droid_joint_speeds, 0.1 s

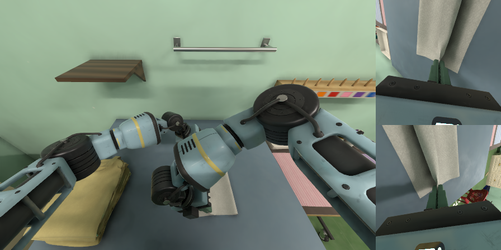R joints 122 -6 -122 107 -77 90 107, 307 -65 37, -6 -59 -80, 2 -81 59, 2. L joints 96 13 -85 69 -86 54 49, 575 -59 35, 4 -59 -81, -2 81 -59, 2. Torso joints 420. Base. Head 0 43. Camera 190 0 533, 73 0 -68, 0 -100 0

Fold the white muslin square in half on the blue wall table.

[-0.12, -0.18, -0.08, -0.24, 0.04, 0.09, -0.03, 1.00, -0.14, 0.10, 0.07, 0.02, 0.08, -0.12, -0.20, 0.96, 0.000, 0.000, 0.000, 0.00, 0.00, 0.00]
